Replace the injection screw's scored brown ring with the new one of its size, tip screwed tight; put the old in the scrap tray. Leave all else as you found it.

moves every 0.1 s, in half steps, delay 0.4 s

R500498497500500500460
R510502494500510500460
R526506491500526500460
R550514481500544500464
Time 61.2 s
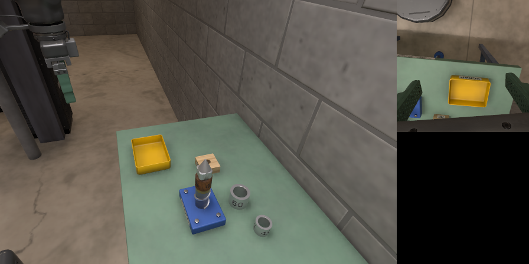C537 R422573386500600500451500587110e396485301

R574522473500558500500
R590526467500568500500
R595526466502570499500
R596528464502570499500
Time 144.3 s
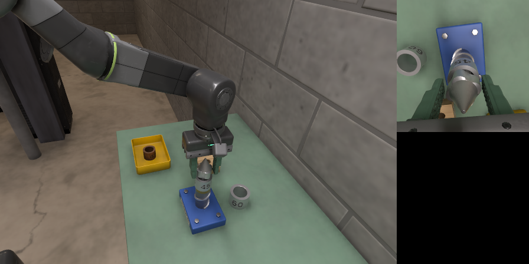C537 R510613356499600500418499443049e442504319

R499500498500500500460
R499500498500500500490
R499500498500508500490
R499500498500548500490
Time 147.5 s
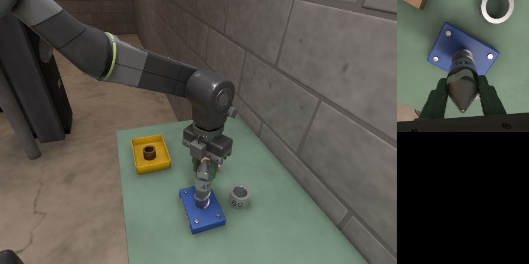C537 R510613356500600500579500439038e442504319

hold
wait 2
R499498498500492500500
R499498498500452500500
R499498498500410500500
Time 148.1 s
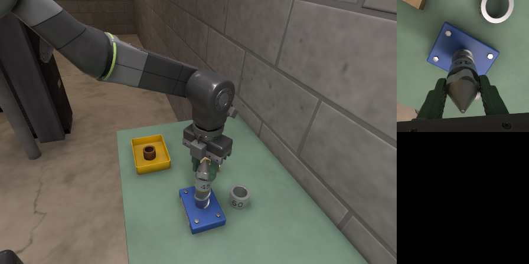C537 R510614356500600500579500439049e442504319

R499498498500388500500
R499498498500384500500
R499498498500382500500
R499498498500384500500
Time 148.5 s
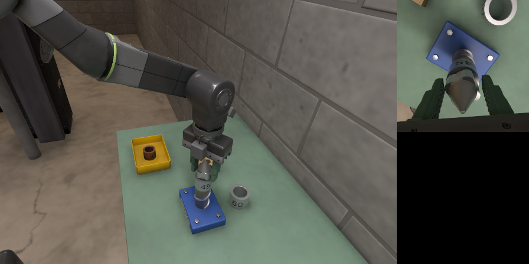C537 R510614356500600500591500459049e442504319

R499498498501384502500
R499498498501384502500
R499498498500384500500
R497498497500384500500
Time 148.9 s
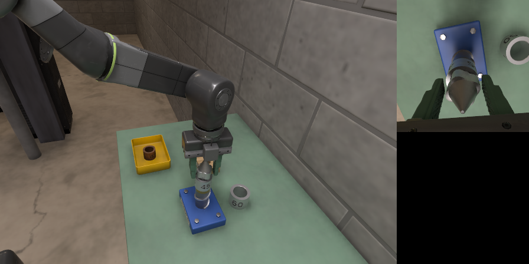C537 R510614356500600499591500542049e442504319

R499498498500382500500
R499500498500382500500
R499500498500384500500
R499498498500384500500
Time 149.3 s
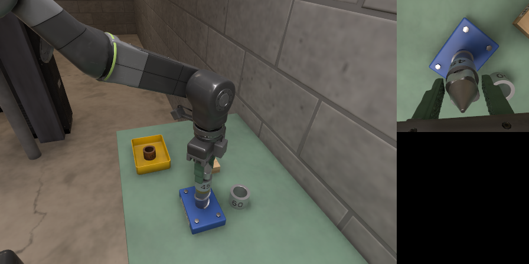C537 R510613356500600500528500596049e442504319

R499498498500384500500
R499498498500384500500
R499498498500384500500
R499498498500384500500
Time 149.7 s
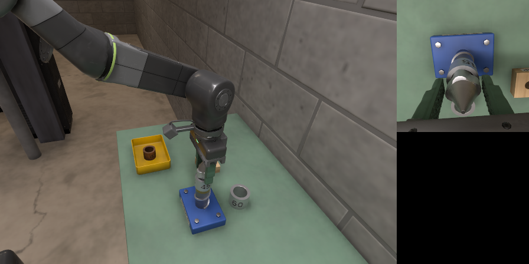C537 R510614356500600500446500584049e442504319

R499500498500384500500
R499500498500384500500
R499498498500382500500
R499498498500390500460
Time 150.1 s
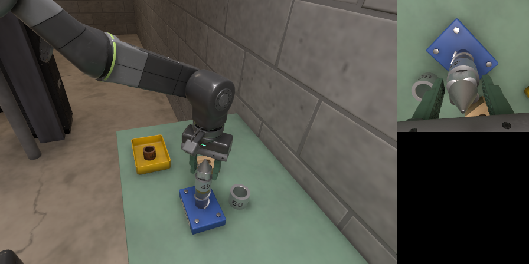C537 R510613356500600500401500514049e442504319

R499498498500432500460
R499498498500474500460
hold
R499498498502500499462
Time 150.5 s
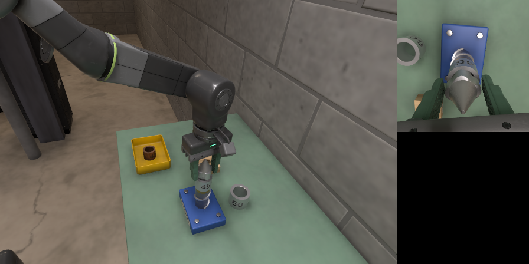C537 R510613356500600500424500435049e442504319

hold
R499498498500508500500
R499498498502548499500
R499500498502592499500
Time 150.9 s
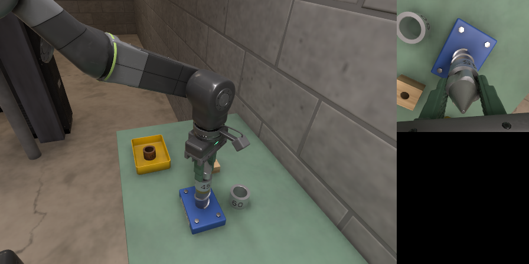C537 R510613356500600500440499420038e442504319

R499500498502614499500
R499500498502618499500
R499500498500618500500
R499500498500618500500
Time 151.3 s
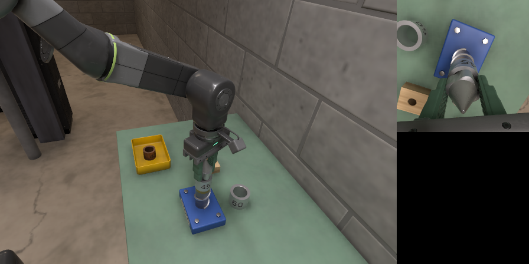C537 R510614356500600500416499445038e442504319

R499500498500618500500
R499500498500618500500
R499500498500620500500
R499500498500620500500
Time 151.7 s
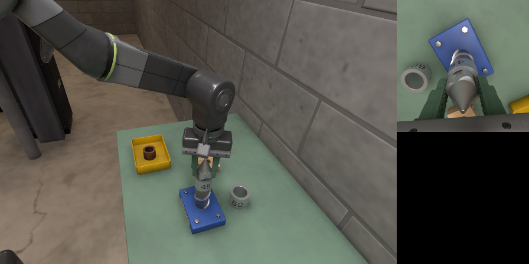C537 R510614356500600500408500538038e442504319

R499500498500618500500
R499500498500618500500
R499500498500618500500
R499500498500618500500
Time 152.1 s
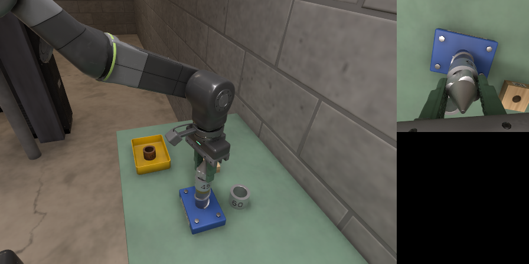C537 R510614356500600500460500592038e442504319

R499500498500618500500
R499500498500616500500
R500500497500604500500
R499500496500590500500
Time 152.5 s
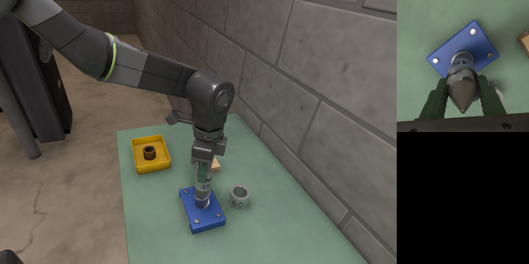C537 R510614356500600500544500590038e442504319

R497498497500576500500
R497498497500564500500
R497498497500552500500
R497498497500546500500
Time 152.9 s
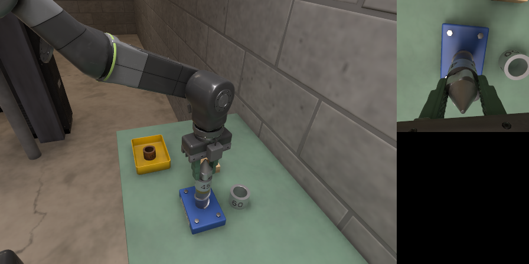C537 R510614356500600500594500535038e442504319

R497498497500534500500
hold
hold
R497500497500508500517
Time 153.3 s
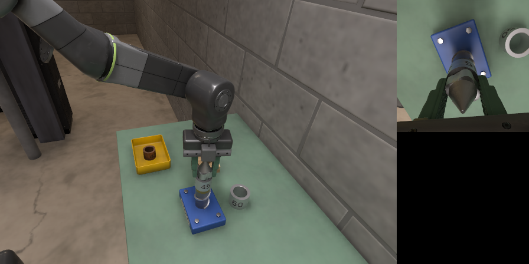C537 R510614356500600500600500498039e442504319

hold
hold
hold
hold
hold
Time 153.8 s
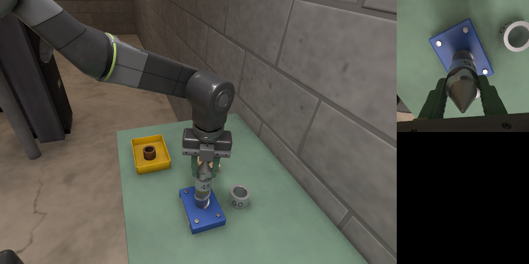C537 R510614356500600500600500496039e442504319

R500494500
R500480500
R499462498
R497434497
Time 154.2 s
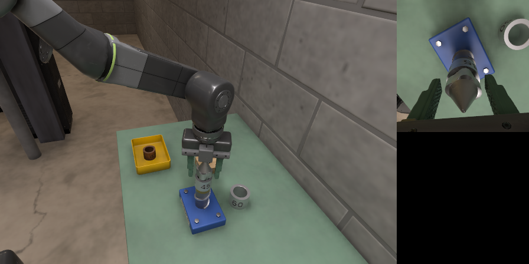C537 R510614356500600500600500493056e442504319

R499412498500500500540
R499398498500500500540
R499398498498500501540
R499400498500500500540
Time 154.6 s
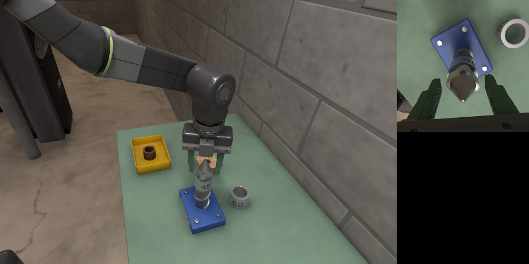C537 R510606356500600500600500492056e440501317

R499406498500500500540
R499424498500500500520
R499448498
R499474498
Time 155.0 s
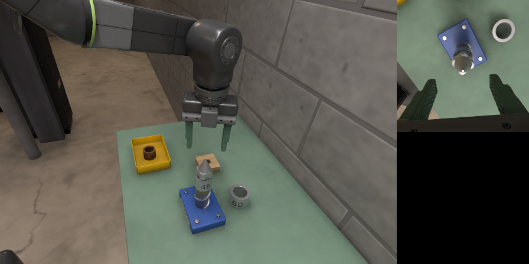C537 R510585356500600500600500492090e434497312

hold
hold
hold
hold
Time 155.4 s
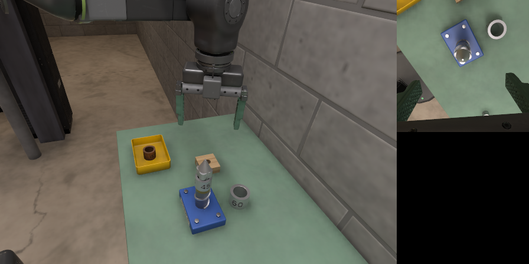C537 R510573356500600500600500492110e432495310

hold
hold
hold
hold
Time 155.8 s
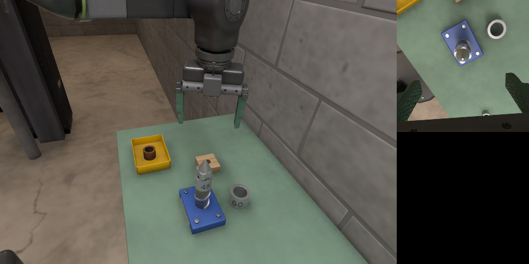C537 R510573356500600500600500492110e432495310

hold
hold
hold
hold
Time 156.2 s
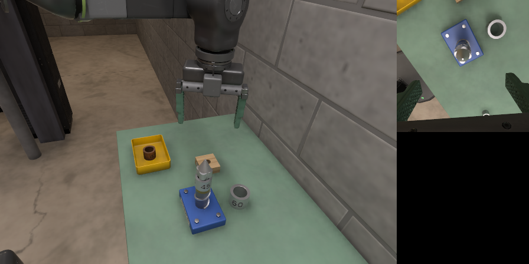C537 R510573356500600500600500492110e432495310

done
